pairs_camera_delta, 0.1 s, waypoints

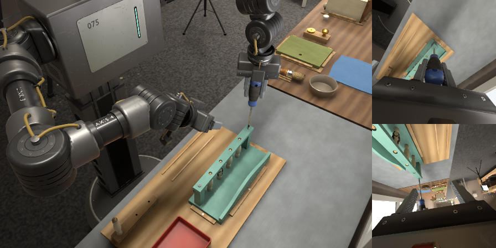R 55 -16 949, 44 6 90, -80 -43 42, 84. L 198 -91 952, 3 68 73, 98 11 -14, 33. Base. Camera 925, -2 -67 -74

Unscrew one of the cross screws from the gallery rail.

R: position x=+1 y=+1 z=+0 rotation rx=-0.5 ry=-0.2 rz=+0.4 | L: position x=+2 y=+2 z=+1 rotation rx=-0.8 ry=-26.0 rz=-27.1 grip=-33 | base forward=+0 left=+0 turn_left=+0.0
